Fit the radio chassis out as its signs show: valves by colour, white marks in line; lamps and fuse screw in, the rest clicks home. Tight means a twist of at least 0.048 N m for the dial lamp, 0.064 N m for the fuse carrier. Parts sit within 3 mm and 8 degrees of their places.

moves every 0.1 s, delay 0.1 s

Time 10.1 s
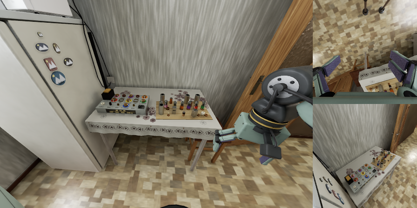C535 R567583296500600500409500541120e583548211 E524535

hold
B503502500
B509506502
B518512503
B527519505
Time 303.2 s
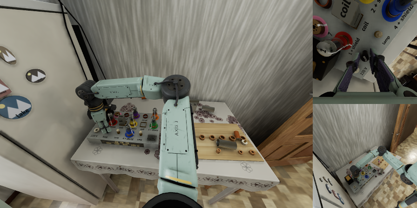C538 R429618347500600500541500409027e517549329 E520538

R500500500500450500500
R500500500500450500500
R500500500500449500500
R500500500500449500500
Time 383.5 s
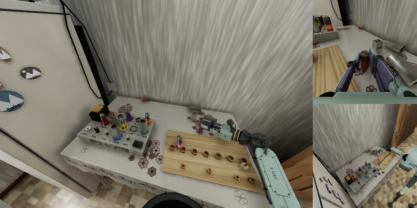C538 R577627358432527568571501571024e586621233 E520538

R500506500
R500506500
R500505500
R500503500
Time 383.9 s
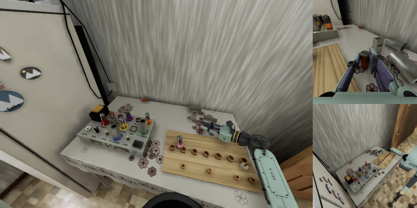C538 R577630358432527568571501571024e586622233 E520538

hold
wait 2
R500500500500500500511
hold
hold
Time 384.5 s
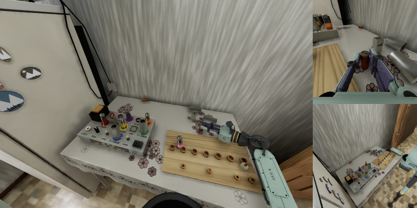C538 R577630358432527568571501571025e586622233 E520538

hold
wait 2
R500499500
R500494500
R500487500
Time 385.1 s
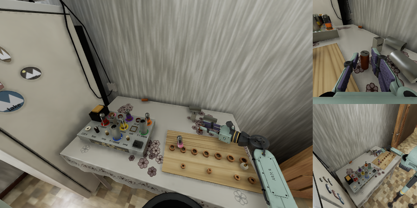C538 R577630358432527568571501571035e586622233 E520538

R500482500
R500480500
R500479500
R499480500500499499500
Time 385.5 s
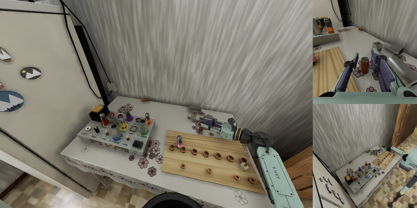C538 R577623358432527568571501571035e587619233 E520538

R493489499501496497500
R487496499501492495500
R482500498502488493500
R480501497502486491500e506490513
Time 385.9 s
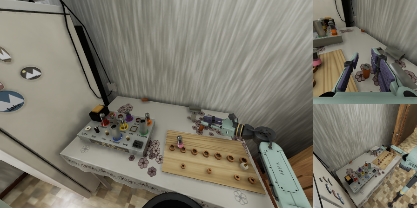C538 R575618358430529565568498574035e589615235 E520538

R481502496502486490500e507486513
R481503495502485489500e506486514
R483503494502485489500
R485504494501485489500
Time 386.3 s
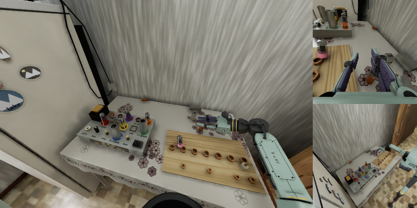C538 R566618356422539549548486587035e592610240 E520538

R488505495501486488500
R489505495501485488500
R491505495501486488500
R493505495501486488500
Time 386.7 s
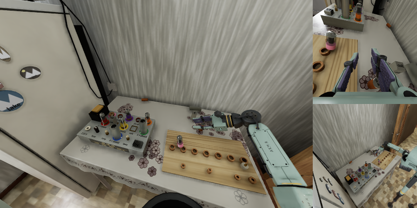C538 R560620354421552532524479595035e593604247 E520538

R495505495501486488500
R497505496501486487500
R499505497501487487500
R501504498501488486500
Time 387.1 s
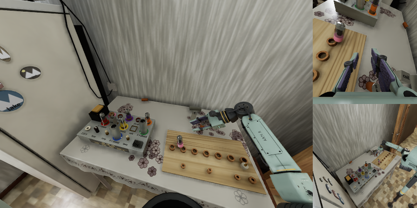C538 R558622352427566517500475597035e594598253 E520538

R504504499501488486500
R505503500501488486500
R507502502502488486500
R509501503502489486500
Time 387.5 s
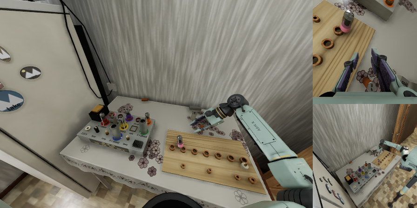C538 R559623351438578507479475595035e595590259 E520538

R511500504501489485500
R511498505501490484500
R512496507502491484500
R514495508502491484500
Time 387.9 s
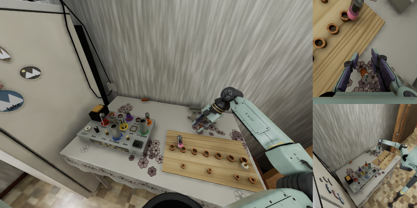C538 R564624353459591499456482588035e594582265 E520538

R515493510502491484500
R515491511502492484500
R514490510502493485500
R512491509502494487500
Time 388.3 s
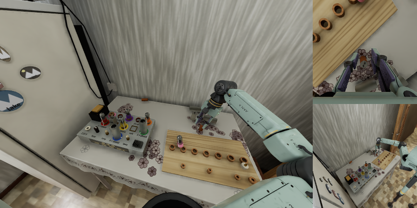C538 R569621356480598498443490582035e592573270 E520538

R510492508502496490500
R507493507502498493500
R504496504501499496500
hold
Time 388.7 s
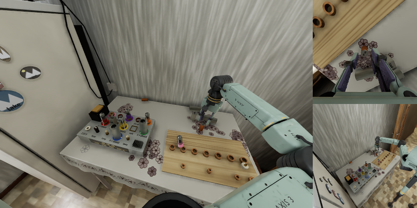C538 R575617361498600500436499577035e591568273 E520538

R501500500
hold
hold
hold
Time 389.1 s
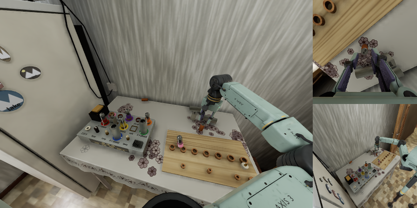C538 R575617361500600500436500577035e591567273 E520538

hold
R500506500500500499503
R500513499
R500516499
R500516499501500500500
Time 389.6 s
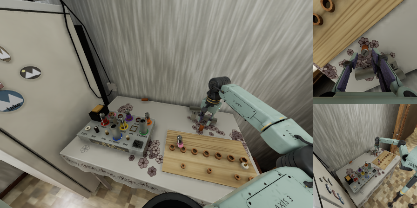C538 R575620361500600500436501577038e591568273 E520538

R500515500
R500516500
R500513500
R500509500
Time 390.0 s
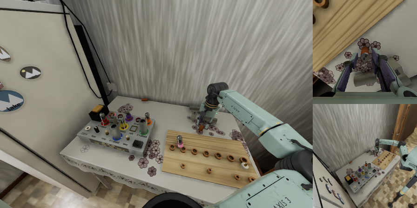C538 R575627361500600500436500577038e592572272 E520538

R500505500
hold
hold
R500500500500500500475
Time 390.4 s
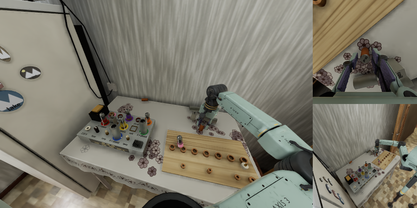C538 R575629361500600500436500577038e592573272 E520538

hold
hold
hold
hold
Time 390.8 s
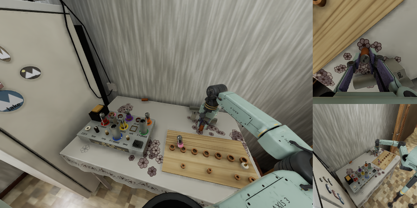C538 R575629361500600500436500577024e592573272 E520538

hold
hold
hold
hold
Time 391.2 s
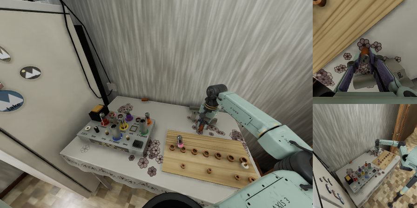C538 R575629361500600500436500577023e592573272 E520538

hold
R500493500
R499486500
R498477500
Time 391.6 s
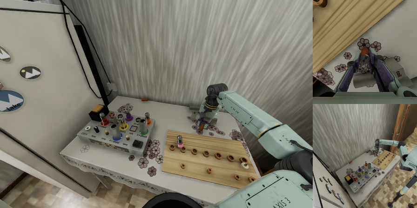C538 R575627361500600501436500577023e592572272 E520538

R496470500
R489463501
R481459502499501500500
R470459502499502500500
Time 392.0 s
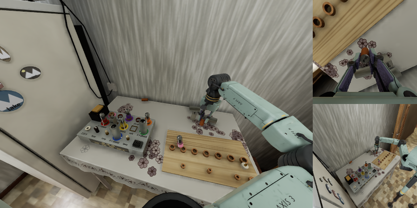C538 R572613361500600501436500577023e590566273 E520538

R462463503500502500500
R456468503
R453472504500501500500
R450477504500502500500
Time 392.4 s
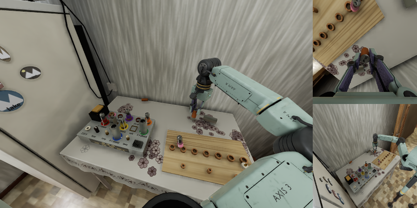C538 R555598362501600501438500578023e586557278 E520538

R449481504
R448484504500502501500
R447486505
R446489505500501500500
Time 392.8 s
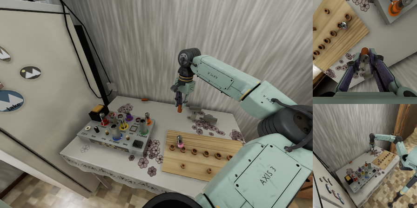C538 R532590364501600500440500580023e579550288 E520538

R445492504500501500500
R447495504500502501500
R445497505500502501500e472489524
R445499505
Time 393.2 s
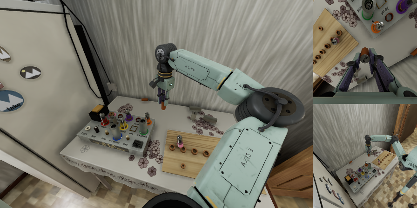C538 R509586366501600500442500581023e568545299 E520538

R445502504500502500500
R447507504
R448512504501501501500
R453522504501501501500
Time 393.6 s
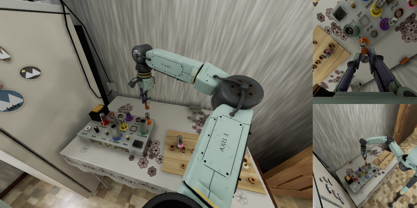C538 R485588368501600500444501583023e554542311 E520538

R461531503500502501500e480524524
R478536502e492531519
R492537501500502500500e501523509
R500530500
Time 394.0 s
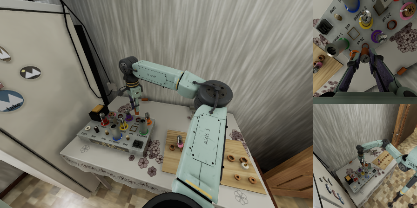C538 R471602370501600500446501584023e545550320 E520538

R501523500501501500500
R501513500500502501500
R501506500
hold
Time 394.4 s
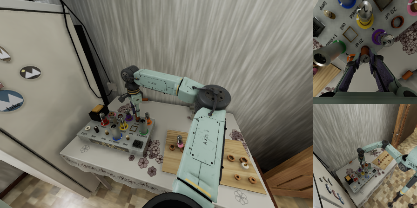C538 R471610370500600500448500585023e547555321 E520538

hold
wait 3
R500502501
R501504502
R501506501
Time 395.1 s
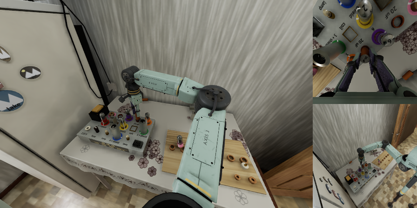C538 R471611370500600500448500585023e547555321 E520538

R500508500
R500509500
R500510500
R500512500
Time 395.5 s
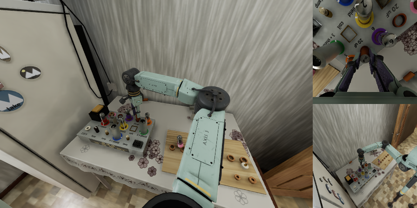C538 R471614370500600500448500585023e547557322 E520538

R500515500
R500513500500500500500
R500511500
hold
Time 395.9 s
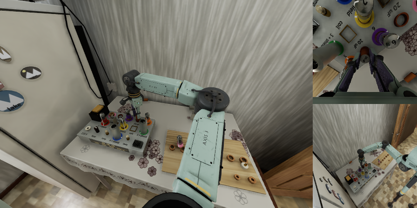C538 R471615371500600500448500585023e547558322 E520538

hold
R500506500
R500502500500500500510
R500501500500500500509
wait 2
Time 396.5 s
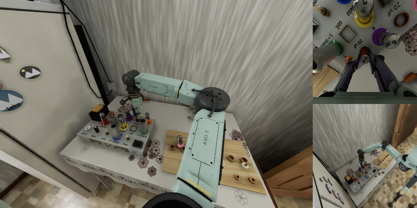C538 R471615370500600500448500585030e547557322 E520538

R500498500
R500493500
R500486500
R500478500
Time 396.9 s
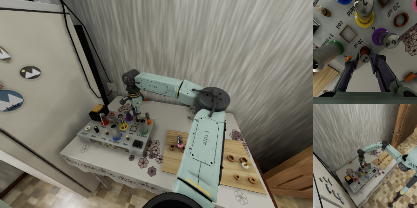C538 R471614370500600501448500585032e547557321 E520538

R502472500
R514469503500497500500
R528470505500494500513
R540478507500493500500
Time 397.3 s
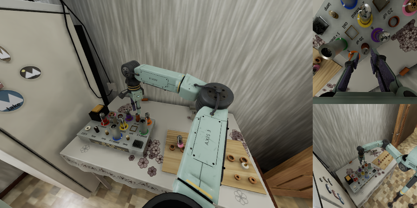C538 R474603371500600501447500584032e548552320 E520538

R546487507499493499500
R548493508499493499500
R548496508500492500500
R550498508500492500500
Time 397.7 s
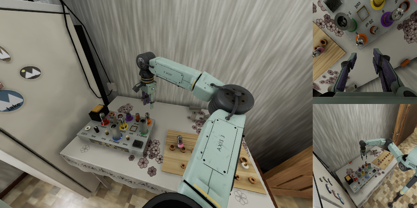C538 R492596374500600500438500578045e557551313 E520538

R548500509500493500500
R548502509500493499500
R549503508500493499500
R549503508500493499500
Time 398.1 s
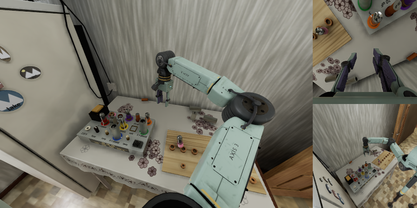C538 R514595377500600500429500571045e567554306 E520538

R548505508500492500500
R548507508500492500500
R549509509500493499500
R548511508500493499500
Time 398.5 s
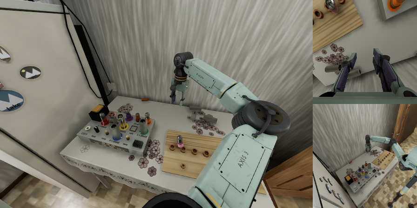C538 R536598380500600500421500562045e573557301 E520538

R548513508500493499500
R545516508501493500500
R543520508501492500500
R535524506500492499500
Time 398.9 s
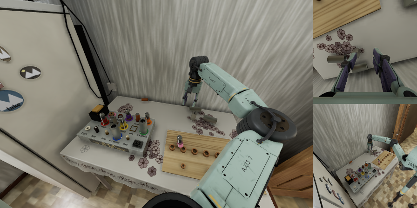C538 R556603384500600500415500553045e577561298 E520538

R528526505500493499500
R516525503500493499500
R507521501501493500500
R501513500501494500500
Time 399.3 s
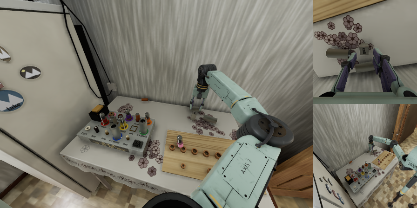C538 R568614386500600500410500543045e578567297 E520538

R500506500500496500500
hold
hold
hold
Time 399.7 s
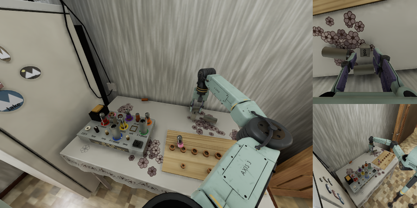C538 R569618386500600500407500537045e579569297 E520538

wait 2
R500507500500499500500
R500514500500498500500
R500519500500498500500
R500519500
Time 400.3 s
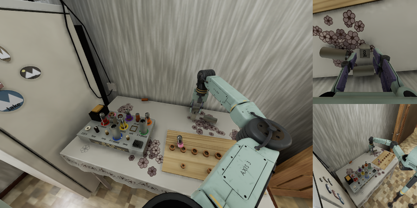C538 R569620386500600500407500536045e579571297 E520538

R500516500
R500511500
R500505500
hold
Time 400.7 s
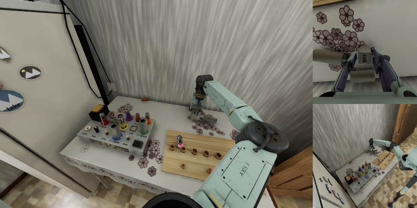C538 R569627386500600500406500535045e580574296 E520538

R500500500500500500476
hold
hold
hold
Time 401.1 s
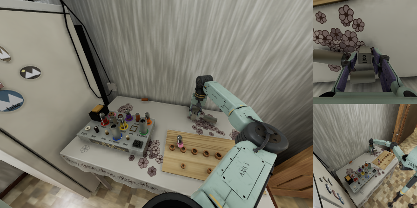C538 R569628386500600500406500535040e580574296 E520538

hold
hold
hold
hold
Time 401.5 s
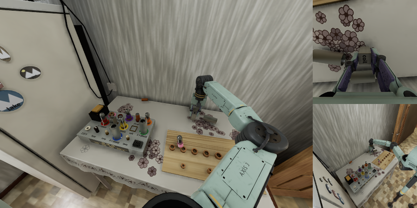C538 R569628386500600500406500535031e580574296 E520538

hold
hold
R500494500
R500486500
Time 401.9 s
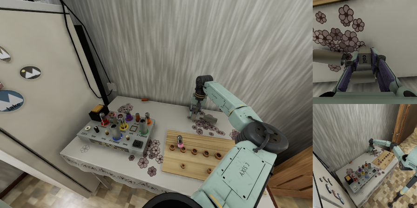C538 R569628386500600500406500535031e580574296 E520538

R499477500
R497470499500501500500
R491462497500505499500
R483458494500509500500
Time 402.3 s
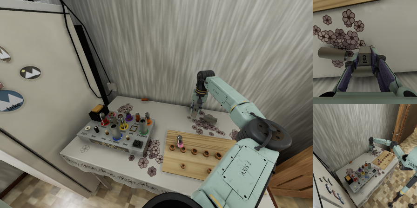C538 R568619386500600500407500536031e579570297 E520538

R474458491500513500500
R467461489500515500500
R460465487499515500500
R457470486499515501500
